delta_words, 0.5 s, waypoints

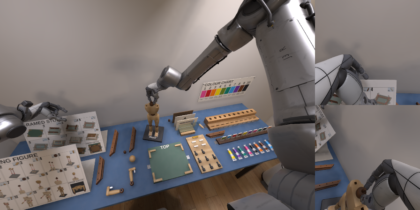R -30 462 542, -1 100 -1, -69 0 73, 4, tips 16 36 133, 19 65 134, 7 48 69, -11 45 61. L -506 463 431, 51 82 27, 49 -2 -87, 34, tips 13 -16 134, 17 -86 136, 7 -47 80, -11 -43 71. Base. Head -13 42. Camera 805, 0 67 74, 100 0 0

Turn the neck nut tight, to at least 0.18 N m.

R down 5 cw 20 tipright 1 close 4t502505499i498500500m500500507r500499506 L away 1 open 1t500501500i501500500m500500500r500499500 B500500500 E504499
